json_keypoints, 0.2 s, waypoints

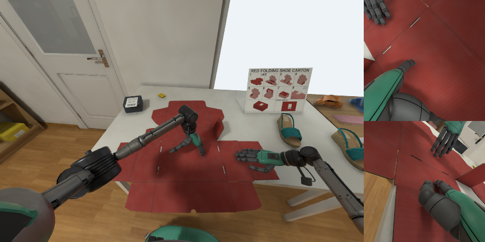R 446 -315 752, 4 13 -99, 30 95 13, 44, tips 55 91 68, 26 145 95, 4 157 97, -18 147 95, -39 125 83. L 465 46 828, -3 52 -85, -7 85 52, 96, tips 64 31 103, 27 -143 97, 6 -155 101, -18 -144 98, -39 -123 85. Base. Head 7 39. Camera 116 11 1356, 72 10 -69, 12 -99 -1
{"right": {"points": [441.7, -330.4, 871.1, 436.5, -345.7, 747.9, 455.6, -284.8, 756.4], "thumb": [55.0, 91.5, 68.1], "index": [26.3, 144.6, 95.1], "middle": [3.9, 157.2, 97.3], "ring": [-17.6, 147.3, 94.9], "little": [-39.2, 124.9, 83.0]}, "left": {"points": [468.9, -16.5, 930.7, 461.0, 95.2, 858.4, 469.6, -3.5, 798.0], "thumb": [64.0, 30.8, 103.2], "index": [26.7, -142.8, 97.3], "middle": [5.6, -154.5, 101.1], "ring": [-17.7, -144.3, 97.6], "little": [-38.7, -122.9, 84.8]}, "base": [0.0, 0.0, 0.000], "head": [0.124, 0.685]}

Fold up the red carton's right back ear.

{"right": {"points": [422.8, -328.0, 865.9, 418.0, -338.3, 743.8, 434.8, -291.5, 749.5], "thumb": [56.5, 91.5, 68.1], "index": [26.9, 142.5, 98.2], "middle": [4.7, 151.1, 103.9], "ring": [-18.6, 150.2, 91.0], "little": [-39.3, 125.1, 83.2]}, "left": {"points": [461.4, -18.7, 925.9, 458.3, 94.3, 855.4, 461.2, -3.7, 793.5], "thumb": [64.1, 30.8, 103.2], "index": [27.2, -142.7, 97.2], "middle": [6.5, -149.5, 106.0], "ring": [-17.8, -145.0, 97.1], "little": [-39.0, -123.5, 84.3]}}
